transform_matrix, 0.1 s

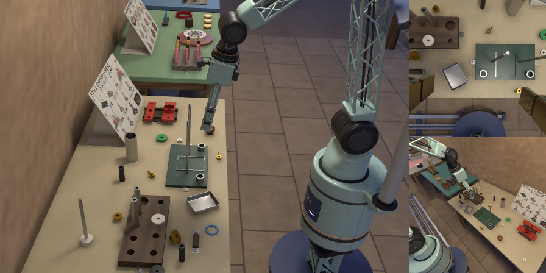R 563 -114 349, 16 -7 -98, -38 -92 0, 153. Base. Camera 932 1166 1185, -22 -79 -57, -97 24 4
matrix: 0.909 -0.385 0.163 0.563 -0.378 -0.923 -0.069 -0.114 0.177 0.001 -0.984 0.349; gripper: 0.153
base: 0.000 0.000 0.000

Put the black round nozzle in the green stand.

matrix: 0.870 -0.470 0.149 0.589 -0.463 -0.883 -0.081 -0.075 0.170 0.001 -0.986 0.325; gripper: 0.120
